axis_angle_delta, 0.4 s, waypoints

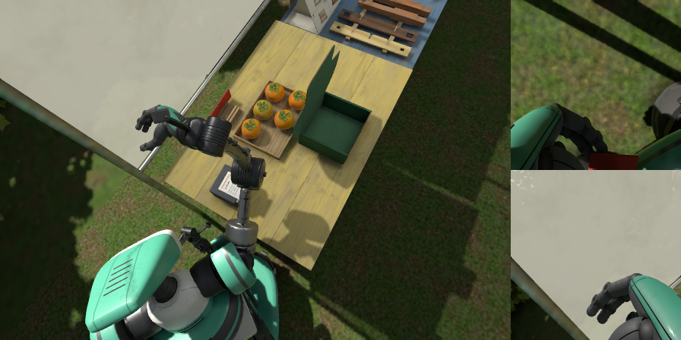R 459 -213 1268, 23 84 -49, 95 -30 -8, 40, tips 15 19 124, 24 74 125, 6 74 125, -10 40 66, -21 39 60. L 299 -23 263, -91 0 -41, -41 0 91, 18, tips 15 -29 124, 24 -63 125, 6 -61 125, -10 -40 66, -21 -39 59. Base. Camera 54 -339 1809, 33 -9 -94, -51 -85 -10

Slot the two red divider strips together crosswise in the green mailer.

right position: 0.0 0.0 0.0; rotation: -0.58 -0.17 0.80 0.9; gripper: 4.0; thumb: 0.0 0.1 0.0; index: 0.0 0.0 0.0; middle: 0.0 0.0 0.0; ring: 0.0 0.0 0.0; little: -0.1 0.0 0.0
left position: 0.6 0.1 -0.1; gripper: 0.5; thumb: -0.1 -0.6 0.0; index: 0.0 0.7 0.0; middle: 0.0 0.8 0.0; ring: 0.0 0.0 0.0; little: 0.0 0.0 0.1
base: 0.0 0.0 0.0
